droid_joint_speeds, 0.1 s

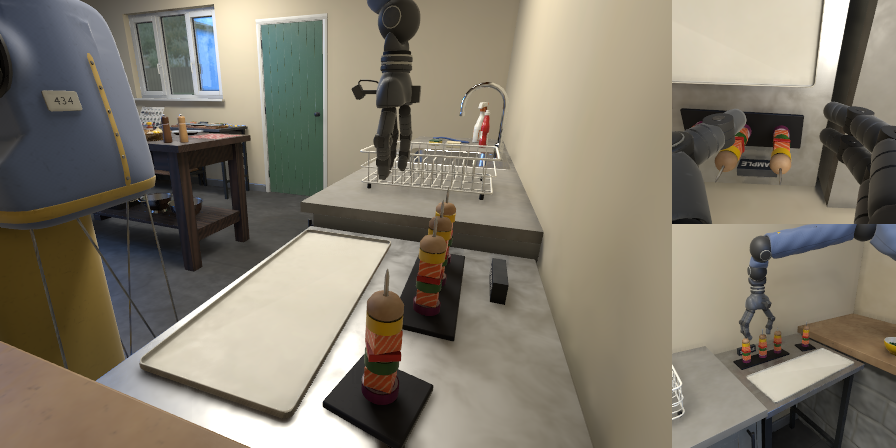R joints 119 7 -118 81 -70 31 81, 844 70 213, 0 0 -100, 13 99 0, 80, tips 0 -52 177, 15 50 178, -15 51 179. Torso joints 657. Camera 917 -664 340, -24 91 -34, 97 25 1

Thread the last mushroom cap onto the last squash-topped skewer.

[0.01, 0.00, 0.01, 0.00, -0.01, 0.01, 0.00, 0.47, 0.000, 0.000, 0.000, 0.000, 0.000, 0.000, 0.000, 0.000, 0.000, 0.000]
